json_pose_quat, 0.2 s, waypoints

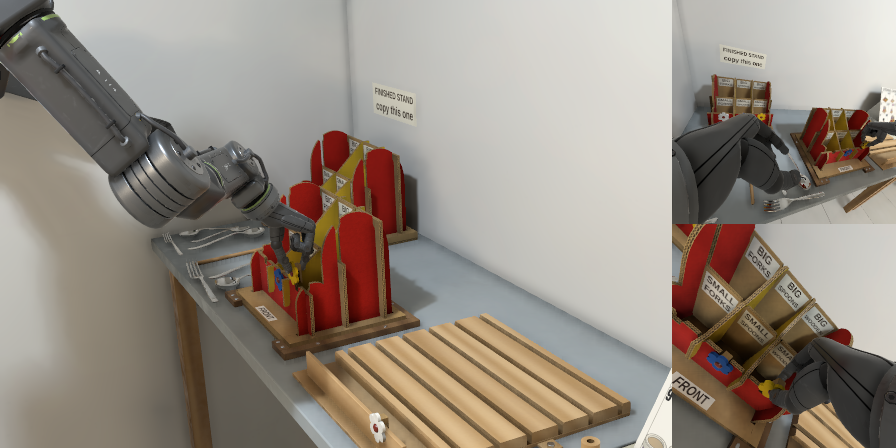R 510 -134 101, -1 -5 -100, 98 -18 0, 4, tips 13 27 104, 13 49 105, 6 38 53, -8 36 47, -18 35 43. L 481 285 222, -16 -78 -60, -98 17 4, 14, tips 13 -21 104, 13 -58 105, 6 -36 62, -8 -34 55, -18 -33 50. Base. Camera -193 -1320 612, 53 79 -31, 82 -57 -6
{"right": {"position": [0.510, -0.134, 0.101], "rotation": [0.017, 0.768, 0.640, -0.020], "gripper": 0.004, "thumb": [0.013, 0.027, 0.104], "index": [0.013, 0.049, 0.105], "middle": [0.006, 0.038, 0.053], "ring": [-0.008, 0.036, 0.047], "little": [-0.018, 0.035, 0.043]}, "left": {"position": [0.481, 0.285, 0.222], "rotation": [0.354, 0.584, -0.677, 0.274], "gripper": 0.014, "thumb": [0.013, -0.021, 0.104], "index": [0.013, -0.058, 0.105], "middle": [0.006, -0.036, 0.062], "ring": [-0.008, -0.034, 0.055], "little": [-0.018, -0.033, 0.050]}, "base": [0.000, 0.000, 0.000]}

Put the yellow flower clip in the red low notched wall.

{"right": {"position": [0.510, -0.137, 0.100], "rotation": [0.018, 0.765, 0.644, -0.019], "gripper": 0.000, "thumb": [0.014, 0.037, 0.101], "index": [0.015, 0.039, 0.101], "little": [-0.018, 0.034, 0.044]}, "left": {"position": [0.481, 0.285, 0.223], "rotation": [0.353, 0.584, -0.678, 0.273], "middle": [0.005, -0.037, 0.061], "little": [-0.017, -0.033, 0.050]}}
